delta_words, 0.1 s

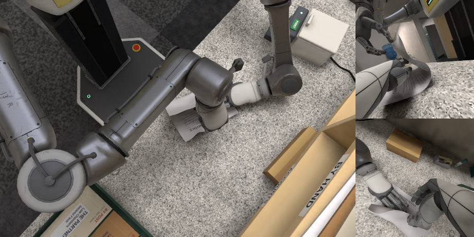R 75 793 220, -24 87 43, 42 49 -76, 37, tips 14 25 134, 25 77 135, 6 78 135, -11 78 131. L 130 958 295, -53 84 3, 79 48 38, 39, tips 30 -105 101, 29 -155 105, 5 -165 110, -19 -156 105. Camera 953, -1 97 23, 100 1 0

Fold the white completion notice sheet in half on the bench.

R left 2 down 12 away 4 tipaway 3 tipleft 2 close 6t500502500i500497500m500497500r500497500 L right 0 open 1t500500501i501500500r500500500
